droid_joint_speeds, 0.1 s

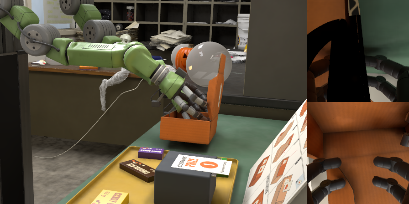R joints -6 5 33 52 17 -40 -88, 729 -109 110, 81 16 -57, -19 98 0, 48, tips 18 -32 130, 18 32 131, -18 31 131, -18 -28 128. L joints -21 25 12 36 -22 -36 -39, 720 22 22, 75 -1 -66, 0 100 -1, 10, tips 19 10 129, 18 -16 126, -18 -8 128, -18 15 129. Torso joints 766. Base. Camera 935 -1198 369, -31 93 -22, 95 32 3

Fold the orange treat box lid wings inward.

[0.03, -0.13, 0.05, 0.10, 0.05, -0.03, -0.05, 0.62, 0.000, 0.000, 0.000, 0.000, 0.000, 0.000, 0.000, 0.000, 0.000, 0.000, 0.000, 0.000, 0.00, -0.01, 0.01, 0.01, 0.01, 0.00, 0.00, 1.00, 0.000, 0.000, 0.000, 0.000, 0.000, 0.000, 0.000, 0.000, 0.000, 0.000, 0.000, 0.000, 0.000, 0.000, 0.000, 0.00]
